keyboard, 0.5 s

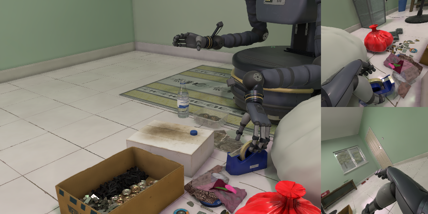R 113 278 1537, -39 14 -91, -86 -41 31, 96, tips 15 -12 123, 21 106 124, 4 106 125, -13 107 122, -28 104 102. L 263 519 991, -37 92 -14, -34 0 94, 71, tips 15 -4 125, 21 -90 126, 4 -91 125, -12 -91 122, -28 -93 108. Camera 622, -2 36 93, 100 4 0

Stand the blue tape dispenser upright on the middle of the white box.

L> d3 f50 w1 x22 thumb 0 -9 0 index 0 7 0 middle 0 4 0 ring 0 2 0 little 0 3 1
